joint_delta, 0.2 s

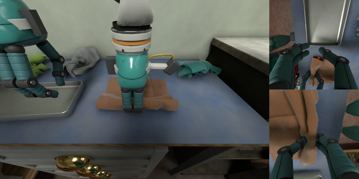R joints 79 29 -78 105 76 -85 -89, 346 4 845, -3 0 -100, -100 0 3, 7, tips 0 -25 145, 12 0 147, -12 -1 146. L joints 66 61 -60 121 85 -92 -108, 355 185 908, -8 -1 -100, 100 0 -8, 25, tips 0 22 146, 12 -20 146, -12 -20 146. Torso joints 487. Base. Head 0 43. Camera 191 0 1049, 73 0 -68, 0 -100 0

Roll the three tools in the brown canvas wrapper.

R498498498493498502495493t500506499i500494497m500495498 L500500500500500500500501t500500500i500500500m500499500
